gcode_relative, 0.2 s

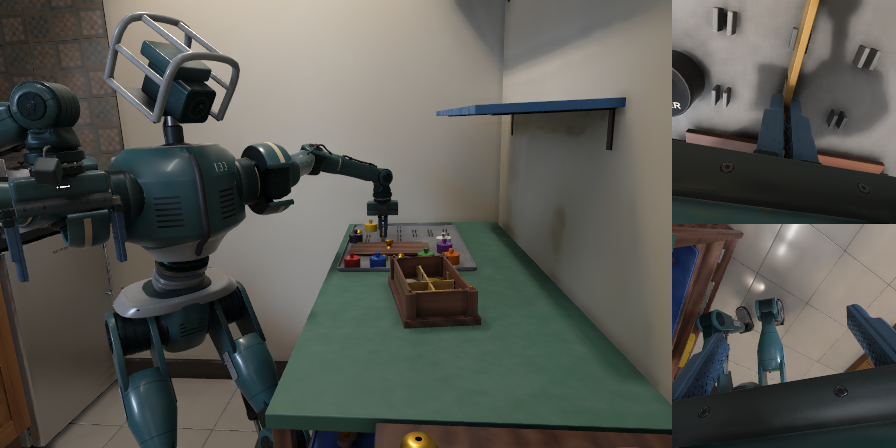R 372 -272 270, 0 0 -100, 0 -100 0, 110. L -124 764 33, -1 1 -100, 70 71 0, 4. Base. Camera 1082 -348 443, -78 58 -22, 61 79 -5

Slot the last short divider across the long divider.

T2 G91 G1 X0.0 Y0.0 Z7.9 A0.0 B0.0 C0.0 S0.0
